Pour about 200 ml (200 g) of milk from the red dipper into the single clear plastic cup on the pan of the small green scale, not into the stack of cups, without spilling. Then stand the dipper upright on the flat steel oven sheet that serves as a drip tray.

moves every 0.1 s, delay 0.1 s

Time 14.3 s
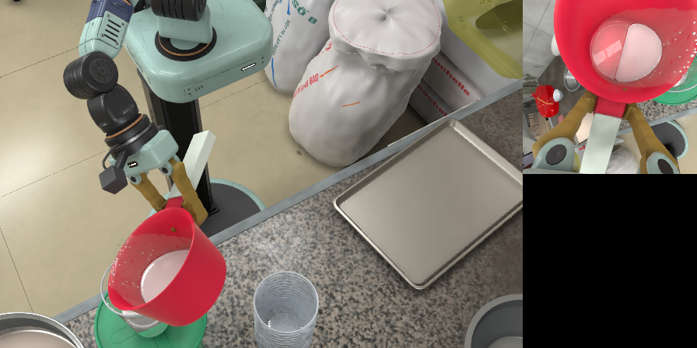C557 R472685352548573451423562518027e454636430

R509502509500495505500
R517503515499492508500
R522504520499490510500
R526506524498488512500
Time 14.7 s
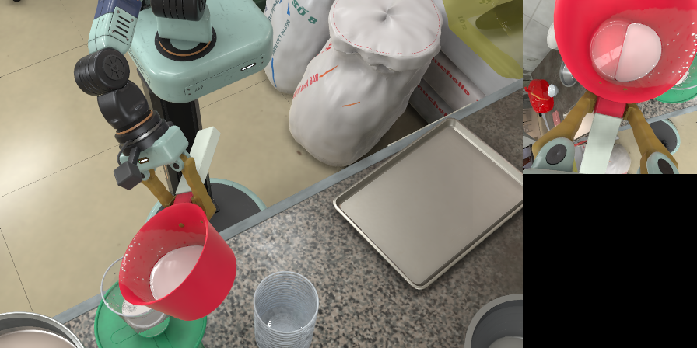C557 R476686355545576454418556513027e456634433

R528507526498486513500
R530508527498485513500
R530509527498485512500
R531511528498485512500
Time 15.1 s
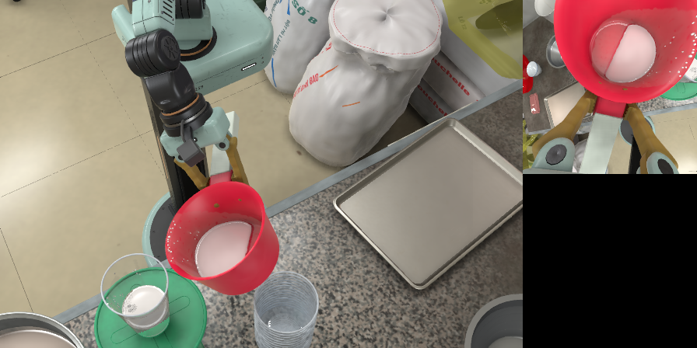C557 R489689367537584460408538493027e463629441

R532512529498485511500
R533514529498484511500
R533517529499483510500
R534520530499483510500
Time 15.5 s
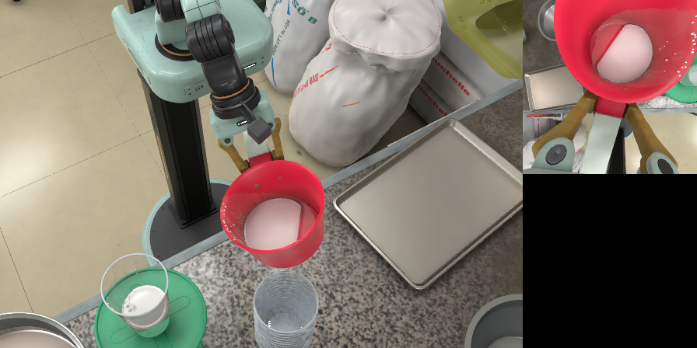C557 R501694377531588465406523474027e467628445

R535523530499483509500
R537527530500484508500
R538531530500484508500
R538533529500484507500
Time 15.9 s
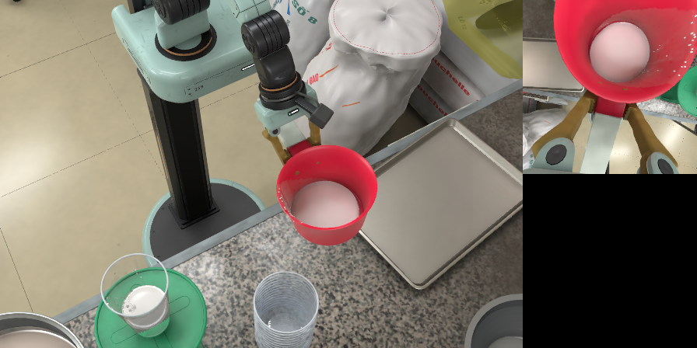C557 R518706391525592471414508450027e476630444

R537534528500485505500
R536535528501486503500
R536536527501487503500
R536537526501488502500
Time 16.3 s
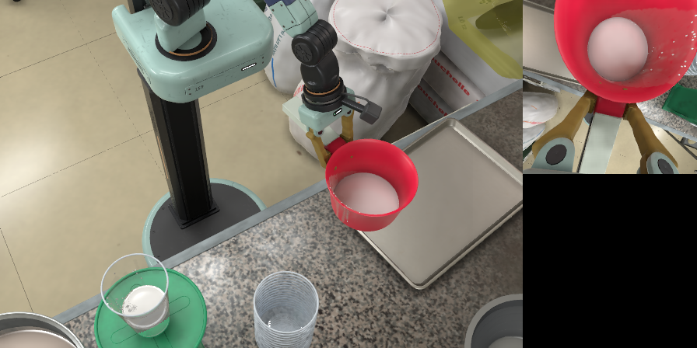C557 R532719401523594475425501434027e485635443

R535538526501488500500
R534539526501488499500
R533540525501488499500
R532542524501488499500
